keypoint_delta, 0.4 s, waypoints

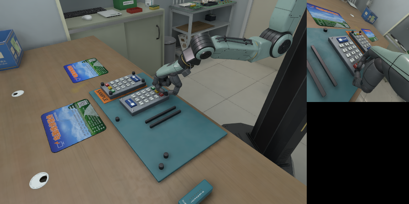R 45 483 668, 0 100 1, -86 0 52, 6, tips 21 38 129, 24 73 131, 8 53 78, -13 50 69. Base. Camera 522, -2 62 78, 100 2 0

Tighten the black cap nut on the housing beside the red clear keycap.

R501499501493501510495500486t501501500i499500500m500499511r500498509 B500500500
